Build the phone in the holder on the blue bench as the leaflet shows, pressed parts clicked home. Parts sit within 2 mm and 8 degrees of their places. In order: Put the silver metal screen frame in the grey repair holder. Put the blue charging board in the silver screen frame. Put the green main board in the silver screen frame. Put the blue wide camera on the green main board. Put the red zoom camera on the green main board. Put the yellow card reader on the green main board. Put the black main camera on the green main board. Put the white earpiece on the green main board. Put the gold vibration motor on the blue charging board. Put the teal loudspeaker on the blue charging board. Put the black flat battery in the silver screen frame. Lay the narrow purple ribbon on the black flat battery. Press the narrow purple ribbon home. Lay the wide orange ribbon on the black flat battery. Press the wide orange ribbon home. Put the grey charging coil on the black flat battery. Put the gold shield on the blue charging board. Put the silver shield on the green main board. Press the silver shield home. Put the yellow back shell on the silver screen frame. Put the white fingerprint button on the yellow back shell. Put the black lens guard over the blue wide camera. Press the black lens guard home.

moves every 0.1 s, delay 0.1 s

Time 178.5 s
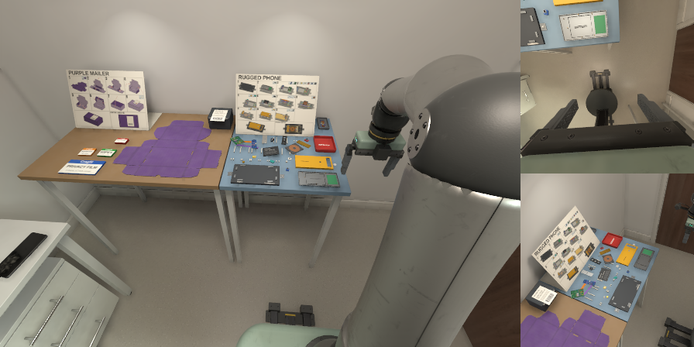C544 R577613366500600500600500494110e546525286

hold
B504500504
B515500515
B529500528
B541499541
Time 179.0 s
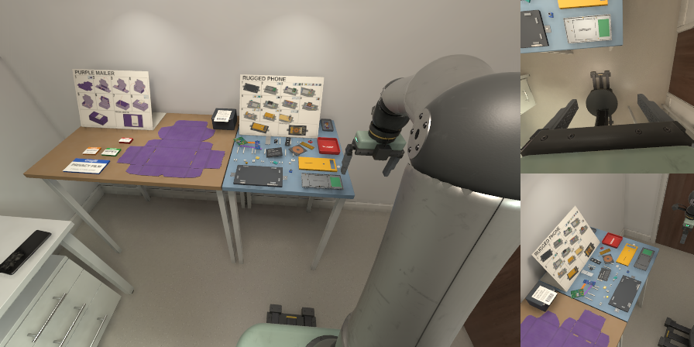C544 R577612366500600500600500494110e546525285

B550498550
B557496556
B558493557
B555491555
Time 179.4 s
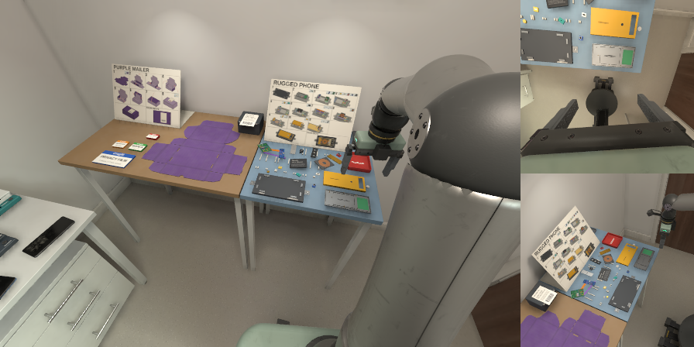C544 R577613366500600500600500494110e546525286

B547490549
B537490539
B525492526
B512497512
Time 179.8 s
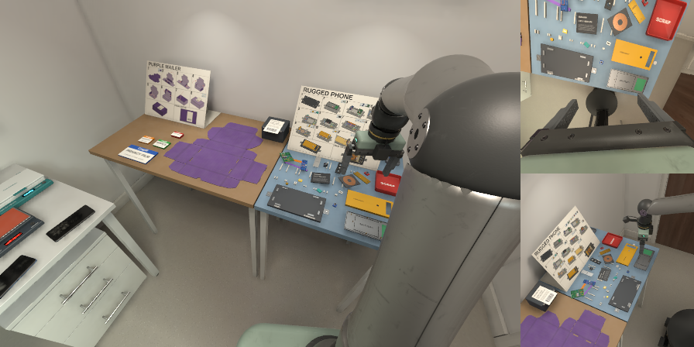C544 R577613366500600499600500494110e546525286

hold
hold
hold
hold
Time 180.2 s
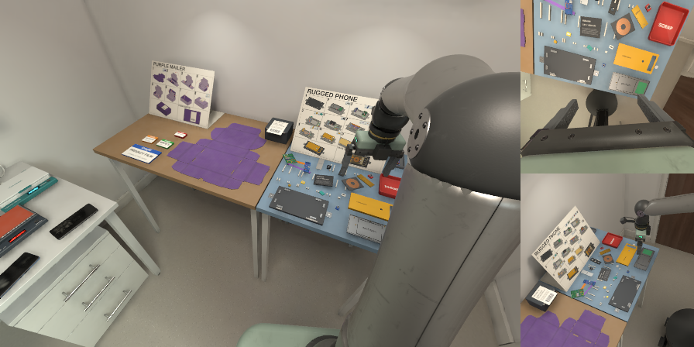C544 R577613366500600500600500494110e546525286

hold
hold
R493504509500511500496
R486508518500522500491
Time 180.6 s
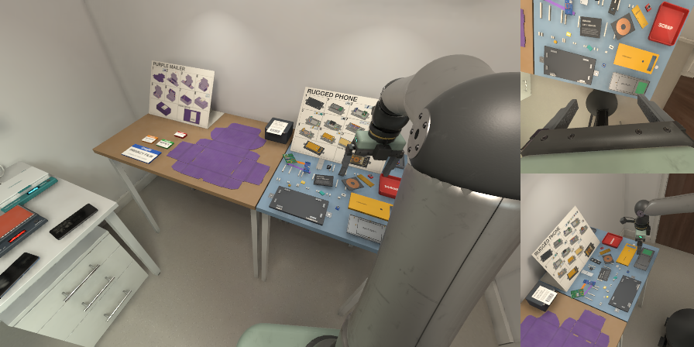C544 R577613366500600500600500491110e546525286

R481511525500529500500
R479512528500534500496
R476514532500537500500
R473516534500540500496
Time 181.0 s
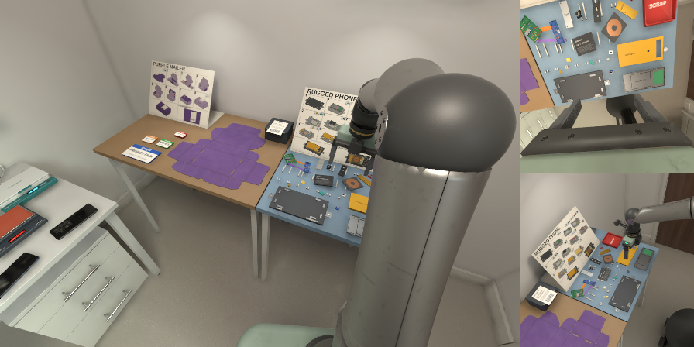C544 R566619380500600499580499440097e541530298

R473517535500542500500
R473517536501543500497
R473516536501543500500
R473516534501542500500
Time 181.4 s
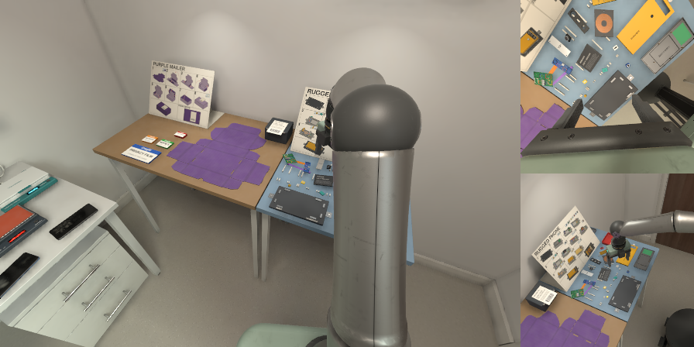C544 R556625394500600499534499406090e536537309

R476516532501539500500
R478515529501536500500
R481514525500530500500
R485512520500523500500
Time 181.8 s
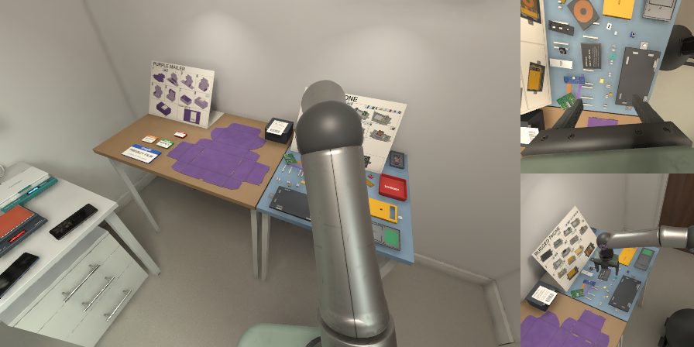C544 R544633409500600499472499404090e526551323

R492507511501513500500
hold
hold
R500500500500500500500
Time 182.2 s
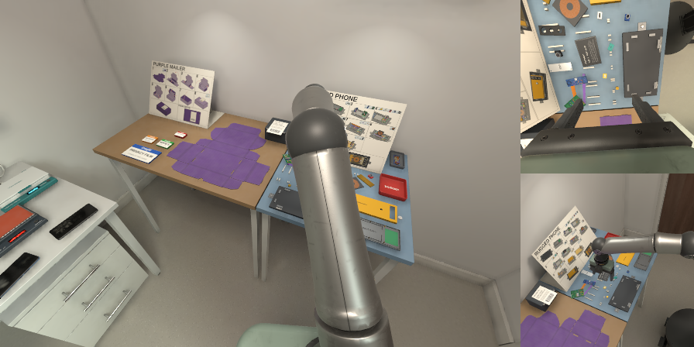C544 R542635411500600500461500408090e525553325

hold
R502500499
R513498494
R526496489
R538496484
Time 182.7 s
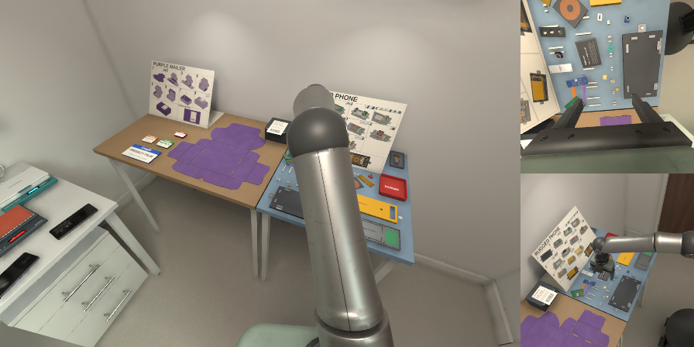C544 R546634410500600500461500408090e527551324

R543498482
R547499479
R549500479
R548501479
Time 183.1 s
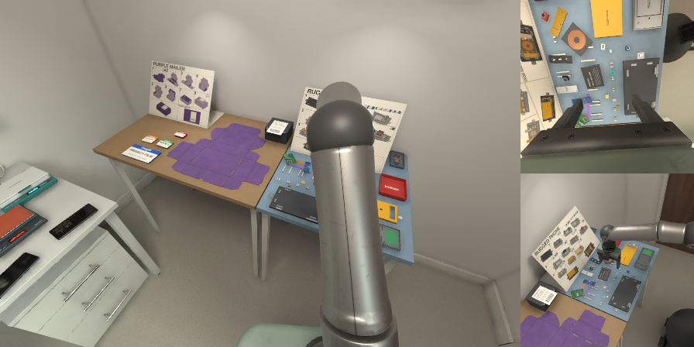C544 R563633403500600500461500408090e533547321

R544502480e516496497
R538503483e514499499
R530503487e512500500
R517502493
